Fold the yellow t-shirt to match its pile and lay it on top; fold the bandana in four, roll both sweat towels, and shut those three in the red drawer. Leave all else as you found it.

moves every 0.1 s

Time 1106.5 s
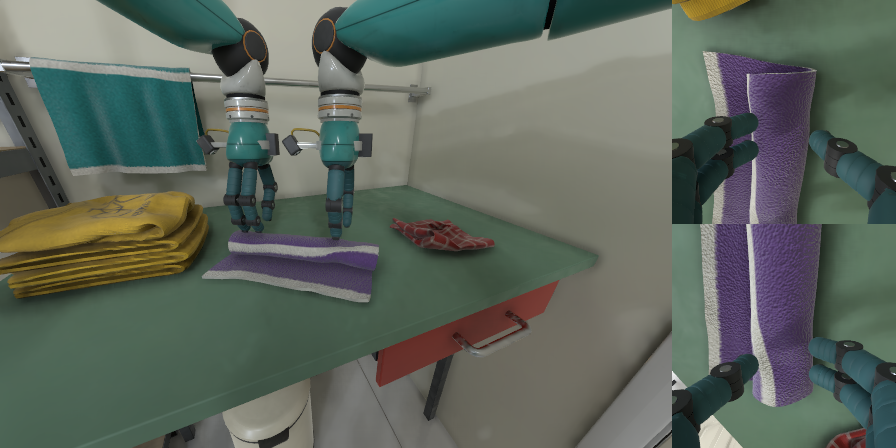C524 R503538335499600491513509599038t500472645i512527646m488527646e559475290 L468537339499600491513509599038t500528645i512473647m488473647e431456285 E500524

hold
R501504506499500500500 L501503505i500502499
R501507510498500500500t500504499i500497499m500497499 L501507509499500500500t500499500i500501499m500501500
R500511509496500500500t500500501i500500501m500501500 L501511508496499501500i500501500
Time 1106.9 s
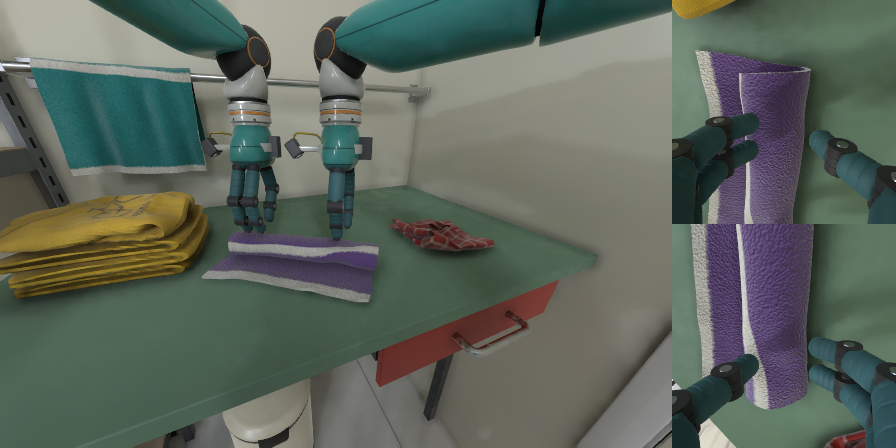C524 R504540337499599489513511599036t500473645i512526646m488526646e556476289 L468539341499599490513510599037t500528645i512474646m488473647e433459286 E500524

R501512507495500501500t500503500i500498500m500498500 L500513505495500501500
R500513505493500501500t500499500i500501500m500500501 L500515503494500501500
R500514503492500501500 L500515501493500501500
R499514500494500501500t500499500i500501500 L500515500495500501500
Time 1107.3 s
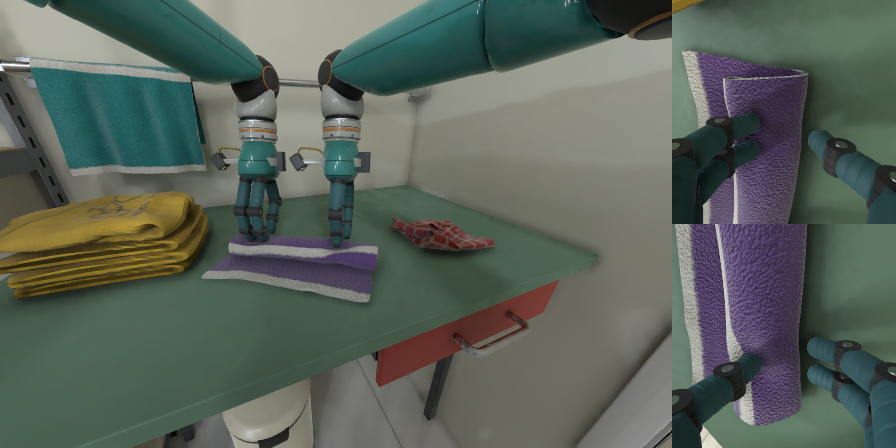C525 R504546338497598479513521597035t500473645i512526646m488526647e543480287 L468545343498598481513520597036t500527645i512474647m488474647e442469288 E500524

R500513500497500500500 L500514499497500501500
R501509500e483504495 L500510499
Re498502500
L500505501
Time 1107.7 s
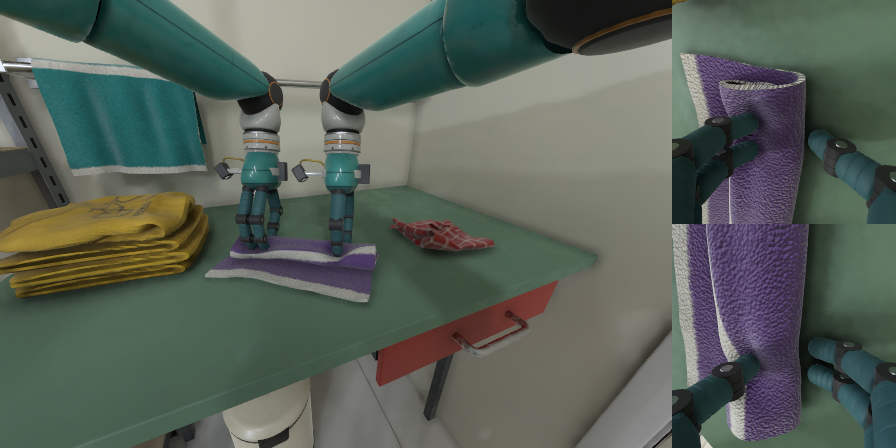C524 R504549338497597476513524596036t500473645i512526646m488526647e535482284 L469548342497597477513523597037t500527645i512473647m488473646e445473288 E500524

R500501502
Li500502500m500502500
Rt500504500i500496500m500495499 Lt500496500i500505500m500505500
R500501501i500495500m500494500 L500503500t500495500
R500500500t500504500 L499502499t500495500i500505500m500505500
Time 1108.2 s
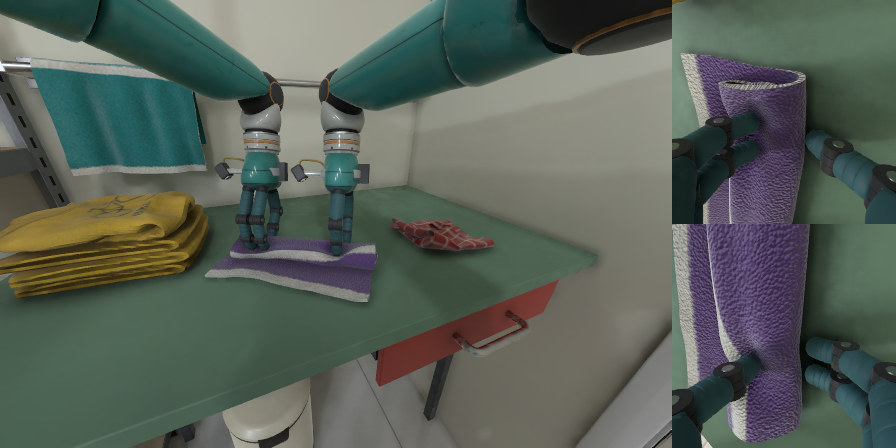C524 R504549338497597476512524596031t500474645i512523646m488522646e536482285 L469548342497597477513523596033t500524645i512474647m488474647e445473288 E500524

R500500500t500504500i500495500m500495500 L499502499t500495500i500505500m500505500
R500501499t500505500i500495500m500495500 L500502499t500495500i500505500m500505500
R500501499m500495500 L499502499t500495500i500505500m500505500
R500500499t500505500i500495500m500495500 L499502498t500495500i500505500m500505500
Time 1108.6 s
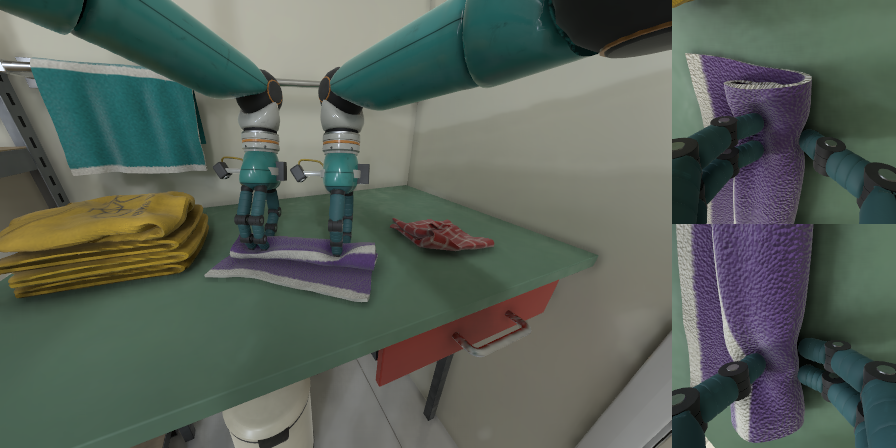C524 R504549337497597476512524596023t500478645i512518647m488517647e541482286 L468548341497597477513523597025t500519646i512477647m488477647e443471288 E500524

R500500499t500505500i500495500m500494500 Lt500495500i500506500m500506500
R500500499t500505500i500495500m500494500 L500502499t500494500i500506500m500506500
R500501499501500500500t500506500i500495500m500494500 Lt500499499i500506499m500507499
R500501500t500501499i500494499m500493499 Lt500500499i500507499m500508499
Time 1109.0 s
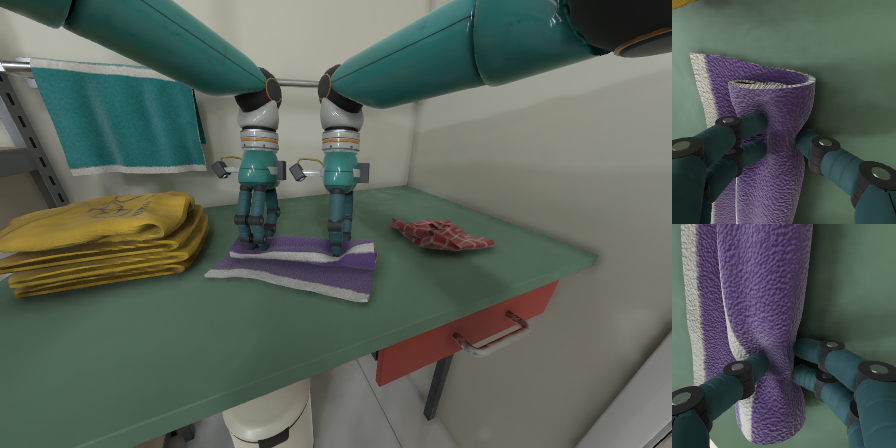C524 R503549336497597477512523596016t500480646i512515647m488512647e544481287 L468547340497597478513523597020t500517646i512480647m488479648e442470288 E500524

R501501501i500494499m500493499 Lt500497499i500503499m500504499
R500502501501500500500i500494499m500493499 Lt500492498i500505498m500506498
R500502501i500494500 Lt500488496i500508497m500509496
Rt500502500m500495500 Lt500487495i500510497m500511496
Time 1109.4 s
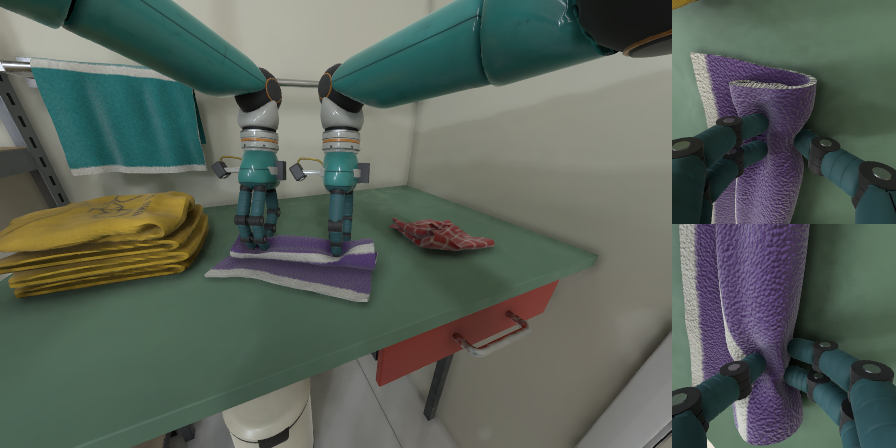C524 R503549336497597478512523597014t500477646i512510647m488506647e545481287 L468547340497597478513523597017t500515645i512481647m488480647e442470288 E500524

Rt500502500i500494500m500495500
Rt500502499i500493499m500494500
Ri500493499
Ri500493499 L499503501
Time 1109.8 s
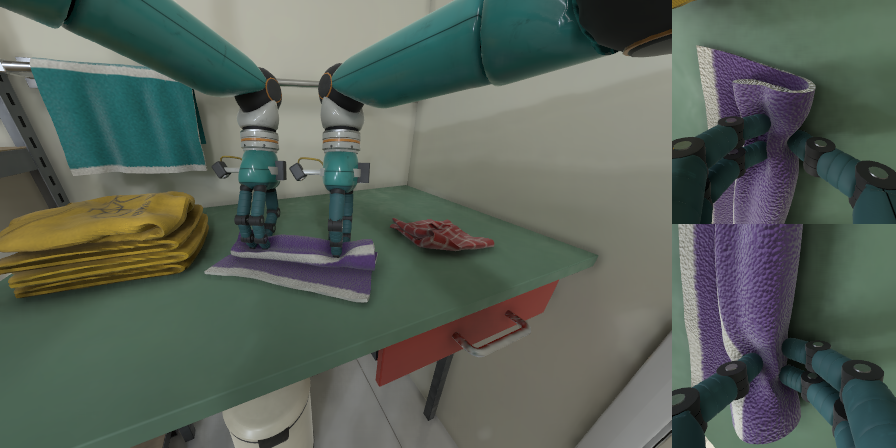C524 R503549337497597478512522597013t500475647i512506647m488503647e545481287 L468547340497597478513523597012t500511644i512482646m488482646e442470288 E500524

Rt500508498i500496498m500496498
Rt500513496i500494496m500494496
R500501500501501499500t500516495i500492495m500491495 L499503500501500500500
R500501497505501499500m500492496 L499502500506500499500e486485499
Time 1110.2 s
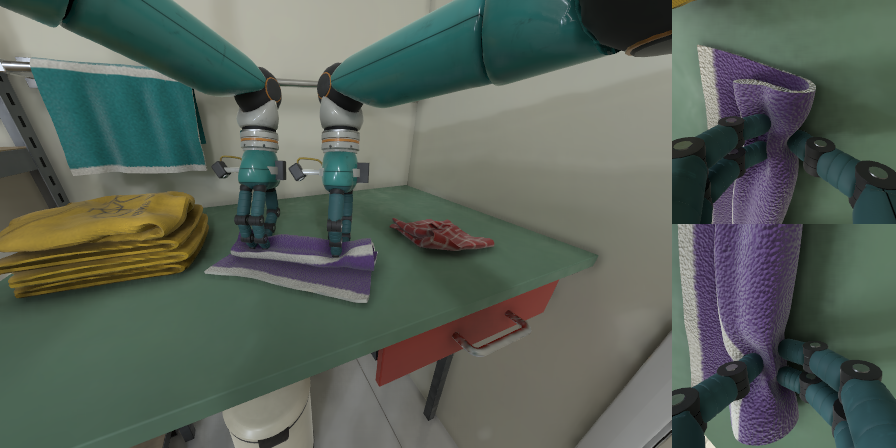C524 R503548336497598479513521597009t500476646i512504646m488501646e545481287 L469547340497598479513521597012t500511644i512482646m488482646e441470288 E500524

R500501495510500499500 L499501499510500499500
R501500493512500498500 L499500497512500498500
R501499493513500498500 L499500497513500498500
R500497494513500498500 L498497497513500498500
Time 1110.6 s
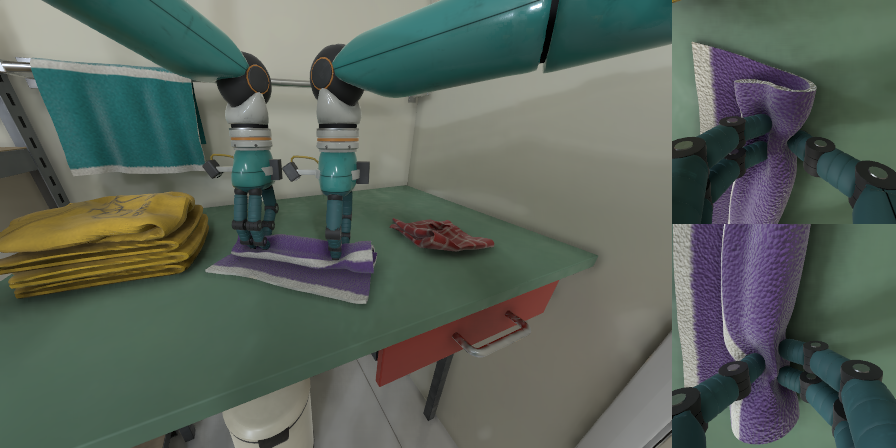C524 R503547334500600497513503599008t500477646i512504646m488502646e559479289 L468547339499600496513504599011t500511644i512483646m488482646e431460286 E500524

R501495494512500499500 L499495496513500498500
R501493495512500499500 L499492496513500498500
R500492495512500498500e513487501 L498491495512500497500e485476491
R499493493511500498500e510487500 L498492494511500497500
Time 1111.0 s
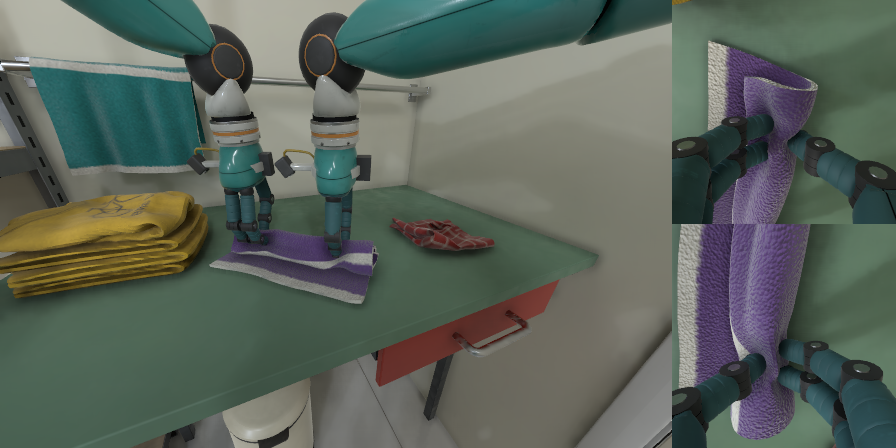C525 R503544332502599515512485598008t500478646i512504646m488502647e567475290 L468543338502599515513485598010t500511644i512485646m488483646e423450282 E500524

R499494492510500499500 L499493492511500498500
R500494492511501499500 L499494491511500499500
R500496491512500498500 L499496491511500498500
R499497490512500498500 L498497490512500498500
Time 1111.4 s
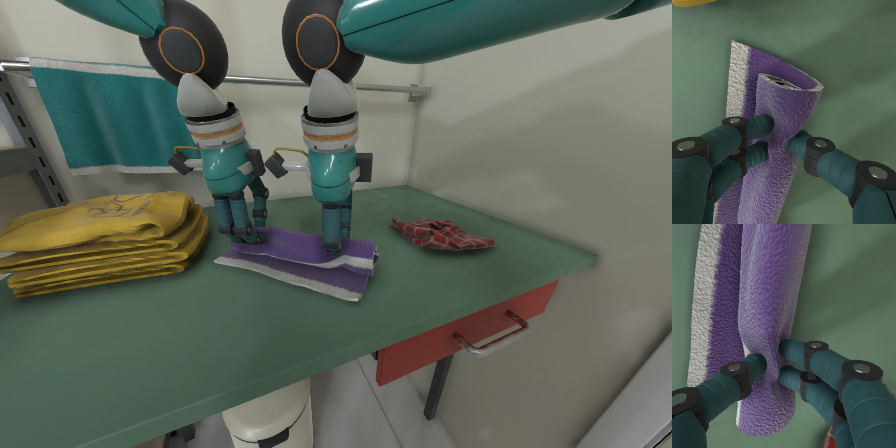C525 R503541329504595532512467594008t500478646i512504646m488502647e570471290 L467540334504595532513468594010t500511644i512485646m488483646e420441278 E500524

R498497490512500499500 L498498490512500498500e492490493
R499499490512500498500 L498499490512500498500e485500495
R499500490513500498500 L498500490512499498500e482507496
R499502490513500498500 L498501490513499498500e483510497
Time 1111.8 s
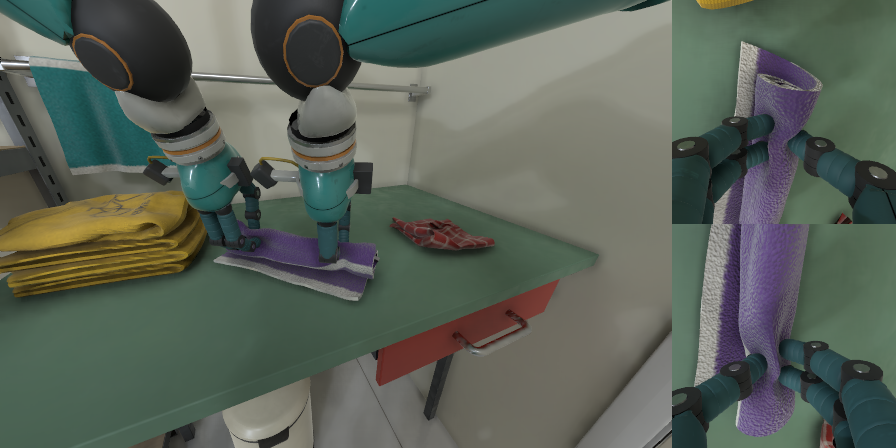C525 R502540325506586550511450586008t500479645i512504646m488502647e570470290 L467540330506587549511451586010t500511644i512485646m488484646e414440276 E500524

R499500490513500498500 L499500491513500498500e485511497
R499502492508500499500 L499502493509500498500e489510499
Le494504499
hold
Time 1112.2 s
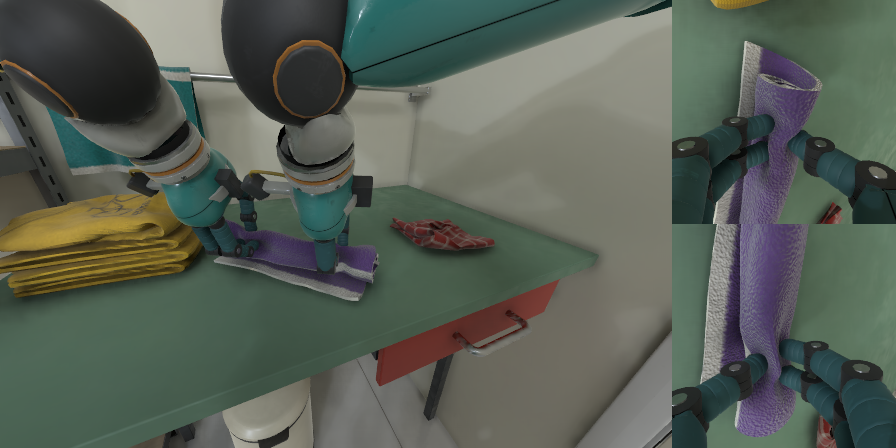C525 R502540323507581558511441580007t500479645i512504646m488503647e568470290 L467540328508581558510441580010t500511644i512485646m488484646e410444275 E500524

hold
hold
hold
R500502496503500499500 L499502496503500500500
R499503492506500499500 L498502492506500500500
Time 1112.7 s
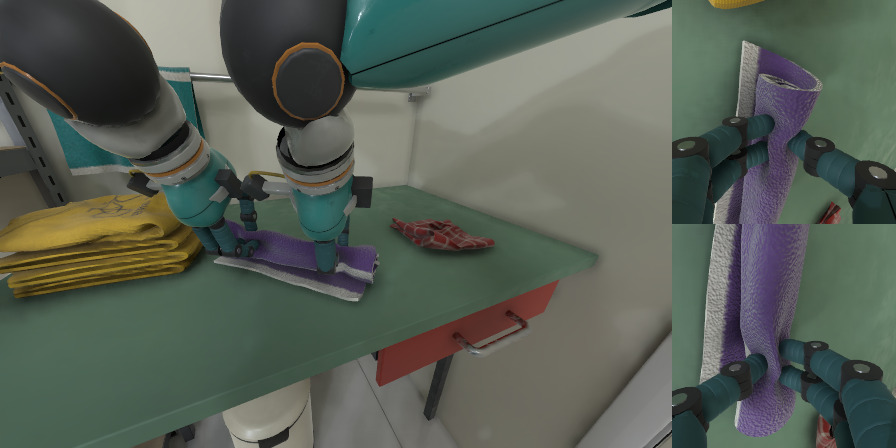C525 R502541322508580560511440579007t500479645i512504646m488503647e568470290 L467540328508580560511440579010t500511644i512485646m488484646e409444275 E500524

R498503490503500499500 L498503491503500499500
R499503491499500500500 L499503492499500500500
R500505492498500500500 L499505492498500500500
R500506492498500500500e498501500 L499506492498500500500
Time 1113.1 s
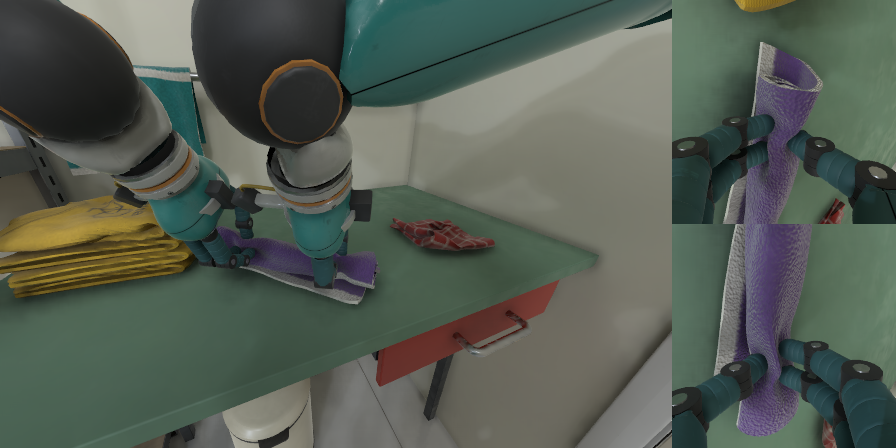C525 R501542318508579561510439578007t500479645i512504646m488503647e567472290 L466541324508579561510439578009t500511644i512485646m488484646e407446275 E500524

R499507492499500500500e496501500 L498507493
R499507493501500500500 L498507493501500500500
R499507492 L499507492
R499507492 L499506493
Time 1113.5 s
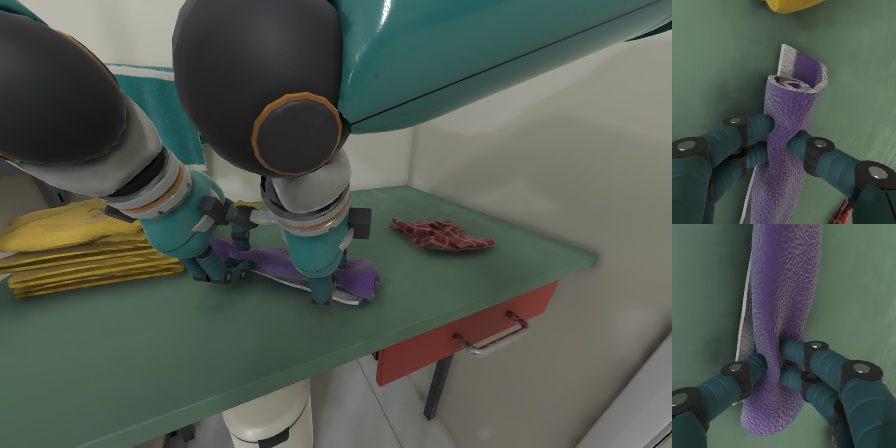C525 R501545315508579561510438578007t500479645i512504646m488503647e565473290 L466544321508579561510438578009t500511644i512485646m488484646e407449275 E500524

R499506492 L499506493
R499506492 L499506492
R500504495 L499503495
hold
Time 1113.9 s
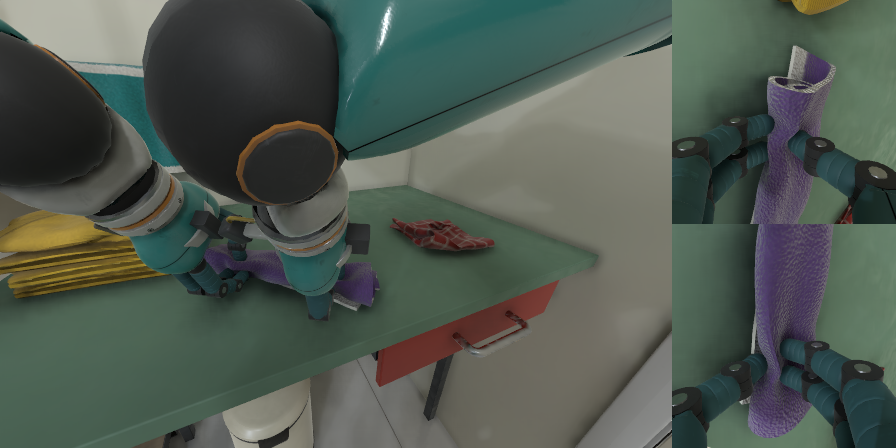C524 R500547312508579561510438578008t500479645i512505646m488503647e564475290 L465546318508579561510438578009t500511644i512485646m488484646e406451275 E500524

hold
R501500500
R500498500 L499499500
R500498500
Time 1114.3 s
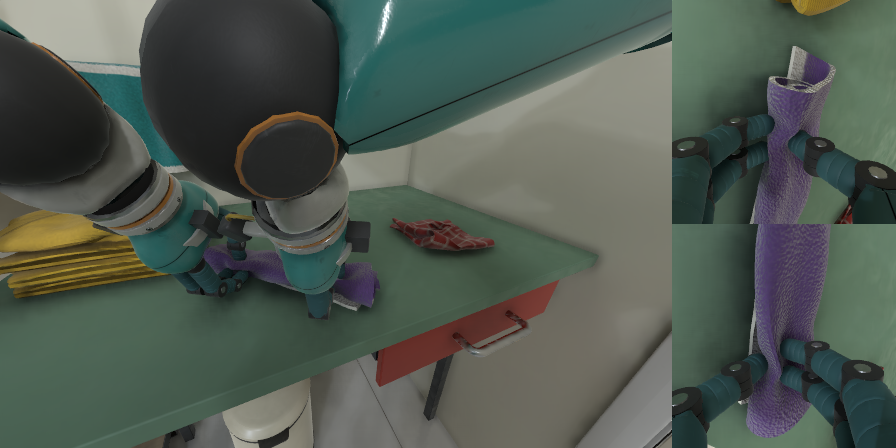C525 R500546312508579561510438578008t500480645i512505646m488503647e564474290 L465546318508579561510438578009t500511644i512485646m488484646e406450275 E500524

hold
R501500500
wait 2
B500497503
L500500500 B499491509
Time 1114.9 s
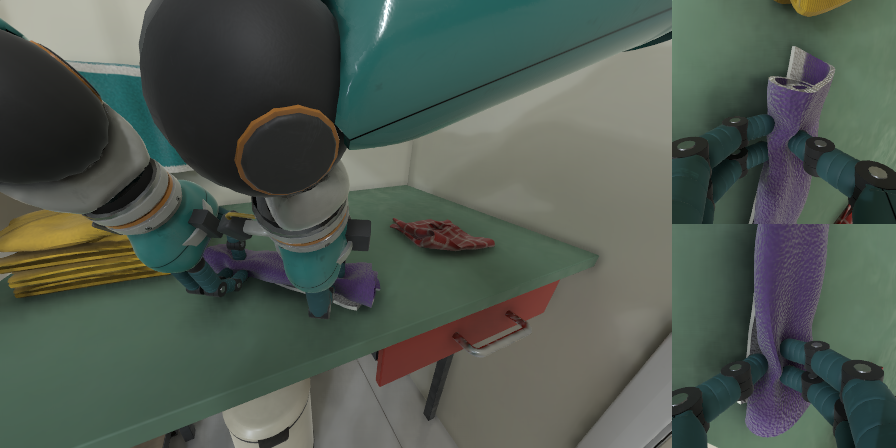C525 R500546312508579561510438578008t500480645i512505646m488503647e565474290 L465546318508579561510438578009t500511644i512485646m488484646e406450275 E500524

B499485515
B499479521
B498474526
B498471530
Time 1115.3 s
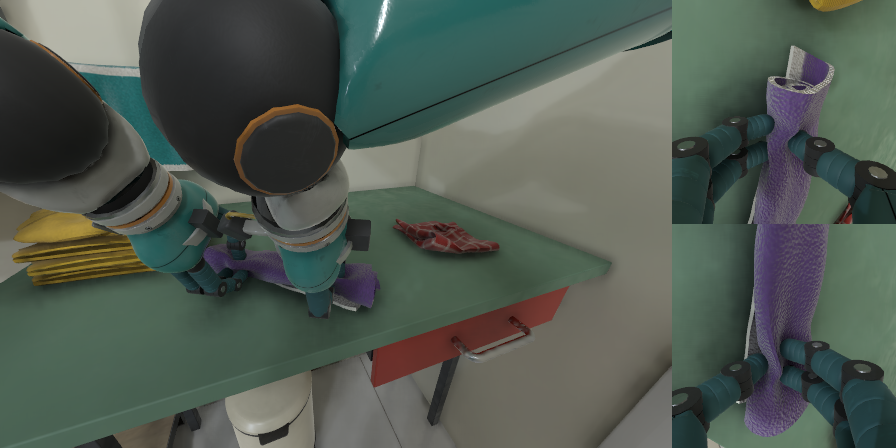C525 R500546312508579561510438578008t500480645i512505646m488503647e565474290 L465546318508579561510438578009t500511644i512485646m488484646e406450275 E500524

B498468532
B498466534
B498465535
B498465535
